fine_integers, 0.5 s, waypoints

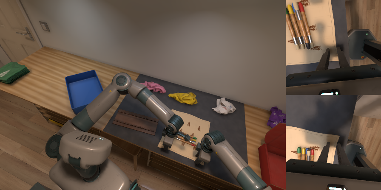R 458 -372 913, 0 1 -100, -99 -15 0, 28. L 436 -184 913, 0 0 -100, -99 -15 0, 28. Base. Camera -1 -242 1820, 59 33 -74, 52 -85 3
45821,-37238,91330,-23737,20498,38,2811,43569,-18354,91344,-23776,20510,12,2820,0,0,0

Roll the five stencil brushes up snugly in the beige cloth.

46707,-37145,91212,-23764,20486,-80,965,44495,-18221,91151,-23784,20507,-53,1059,-2,0,-1
